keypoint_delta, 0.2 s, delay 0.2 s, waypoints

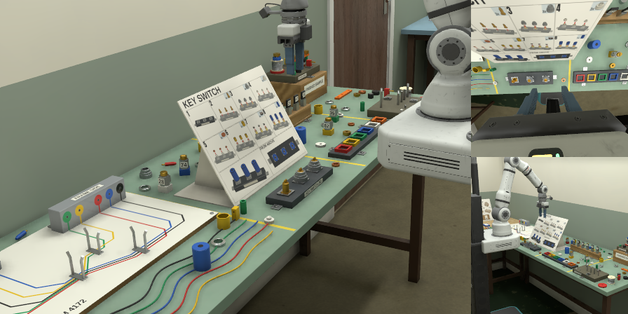R 138 385 1680, 0 100 0, 49 0 87, 48. Base. Camera 683, -2 35 94, 100 6 0

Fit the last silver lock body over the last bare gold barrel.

R499501501500500499501500499 B622496432
